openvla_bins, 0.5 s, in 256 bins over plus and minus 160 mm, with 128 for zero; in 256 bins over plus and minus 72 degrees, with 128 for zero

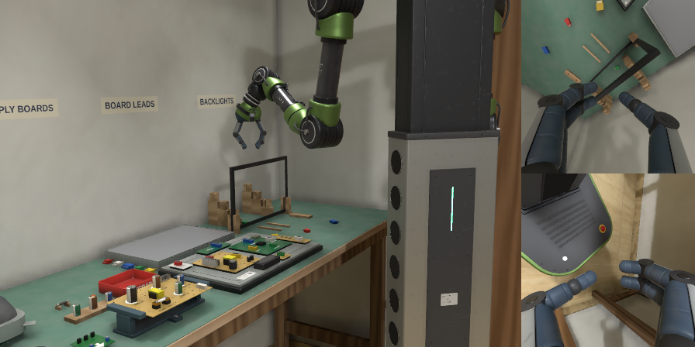R 582 402 1718, -65 74 13, -72 -67 18, 28, tips 0 -23 129, 12 22 131, -12 22 131. L -34 -104 1894, 7 94 34, -99 10 -7, 30, tips 0 24 145, 12 -23 147, -12 -23 147. Base. Camera 1267, -2 -99 -15

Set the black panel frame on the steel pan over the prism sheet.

128 128 128 128 128 128 57 128 128 128 128 128 128 128 128 128 153 142 182 116 177 144 61 128 128 128 128 128 128 128 128 128 128 128 128
